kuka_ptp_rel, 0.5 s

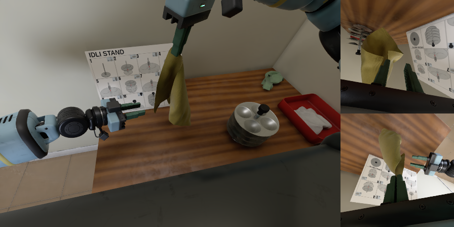R joints 123 31 -73 97 103 -97 30, 485 -98 383, 11 22 -97, -65 75 10, 2. L joints 92 49 -95 113 86 -8 -16, 487 39 166, 34 -88 -34, 94 35 2, 32. Torso joints 456. Base. Camera 156 -14 562, 58 -12 -80, -20 -98 0

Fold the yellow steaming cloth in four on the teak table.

R: PTP_REL {A1 0.66, A2 0.11, A3 -0.70, A4 1.28, A5 -0.43, A6 0.18, A7 13.29}
R: GRIP(0.0)
L: PTP_REL {A1 -12.98, A2 -0.85, A3 13.71, A4 1.59, A5 -21.94, A6 -5.84, A7 16.97}
